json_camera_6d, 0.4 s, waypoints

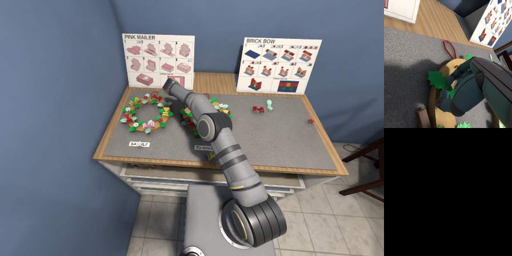R -7 -126 858, 0 58 81, 86 -41 29, 5, tips 14 26 90, 15 51 91, 6 36 57. Base. Camera 1503, 0 -58 -81
{"arm": {"position": [-0.007, -0.126, 0.858], "rotation": [-0.504, -0.703, 0.501, 0.864, -0.411, 0.292], "gripper": 0.005, "thumb": [0.014, 0.026, 0.090], "index": [0.015, 0.051, 0.091], "middle": [0.006, 0.036, 0.057]}, "base": [0.000, 0.000, 0.000]}

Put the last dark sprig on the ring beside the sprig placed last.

{"arm": {"position": [-0.007, -0.124, 0.860], "rotation": [-0.504, -0.703, 0.502, 0.864, -0.411, 0.291], "gripper": 0.003, "thumb": [0.015, 0.028, 0.090], "index": [0.016, 0.049, 0.090], "middle": [0.006, 0.037, 0.057]}, "base": [0.000, 0.000, 0.000]}
